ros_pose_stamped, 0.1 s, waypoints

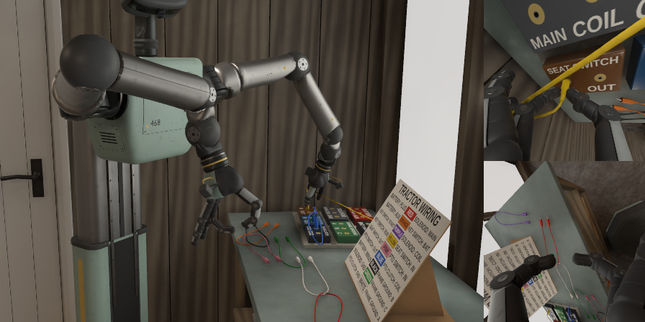R 458 -131 236, 36 10 -93, -88 -28 -38, 22, tips 0 -21 129, 23 103 129, 0 19 130, -23 102 129. L 184 726 69, -39 5 -92, 18 -97 -14, 4, tips 0 11 143, 23 -78 145, 0 -11 146, -23 -81 145. Base. Camera 1090 -1051 606, -55 81 -19, 82 57 1
right_pose: {position: {x: 0.4575, y: -0.1308, z: 0.2362}, orientation: {x: -0.791, y: 0.581, z: -0.118, w: 0.151}}
right_gripper: {position: 0.0215}
right_thumb: {thumb_x: 0.0000, thumb_y: -0.0207, thumb_z: 0.1288}
right_index: {index_x: 0.0230, index_y: 0.1026, index_z: 0.1291}
right_middle: {middle_x: 0.0000, middle_y: 0.0185, middle_z: 0.1303}
right_ring: {ring_x: -0.0230, ring_y: 0.1024, ring_z: 0.1290}
left_pose: {position: {x: 0.1836, y: 0.7265, z: 0.0694}, orientation: {x: -0.973, y: -0.105, z: 0.197, w: 0.049}}
left_gripper: {position: 0.0039}
left_thumb: {thumb_x: 0.0000, thumb_y: 0.0107, thumb_z: 0.1428}
left_index: {index_x: 0.0230, index_y: -0.0778, index_z: 0.1451}
left_middle: {middle_x: 0.0000, middle_y: -0.0109, middle_z: 0.1462}
left_ring: {ring_x: -0.0230, ring_y: -0.0814, ring_z: 0.1446}
base: {forward: 0.0000, left: 0.0000, turn_left: 0.000}

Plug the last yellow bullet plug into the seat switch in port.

right_pose: {position: {x: 0.4572, y: -0.1315, z: 0.2363}, orientation: {x: -0.791, y: 0.581, z: -0.111, w: 0.154}}
right_gripper: {position: 0.0219}
right_thumb: {thumb_x: 0.0000, thumb_y: -0.0212, thumb_z: 0.1289}
right_index: {index_x: 0.0230, index_y: 0.1022, index_z: 0.1286}
right_middle: {middle_x: 0.0000, middle_y: 0.0189, middle_z: 0.1312}
right_ring: {ring_x: -0.0230, ring_y: 0.1025, ring_z: 0.1289}
left_pose: {position: {x: 0.1782, y: 0.7278, z: 0.0682}, orientation: {x: -0.973, y: -0.111, z: 0.198, w: 0.047}}
left_gripper: {position: 0.0000}
left_thumb: {thumb_x: 0.0000, thumb_y: 0.0197, thumb_z: 0.1428}
left_index: {index_x: 0.0230, index_y: -0.0782, index_z: 0.1450}
left_middle: {middle_x: 0.0000, middle_y: -0.0109, middle_z: 0.1442}
left_ring: {ring_x: -0.0230, ring_y: -0.0879, ring_z: 0.1401}
base: {forward: 0.0000, left: -0.0001, turn_left: 0.000}
